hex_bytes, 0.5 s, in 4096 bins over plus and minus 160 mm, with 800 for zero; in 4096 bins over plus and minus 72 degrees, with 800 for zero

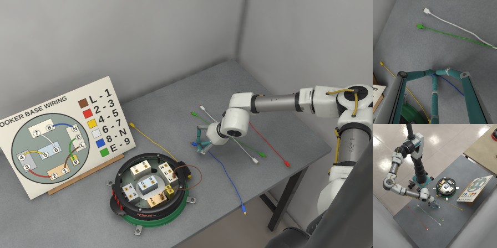R 71 1113 831, -35 87 36, 59 50 -64, 8, tips 0 -10 199, 9 5 199, -9 5 199. Base. Camera 1127, 1 77 64, 100 -1 0

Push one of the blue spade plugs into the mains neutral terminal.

97F7308777F58ED9ADEE88008008007F980C80D7FD80D7FB800800800
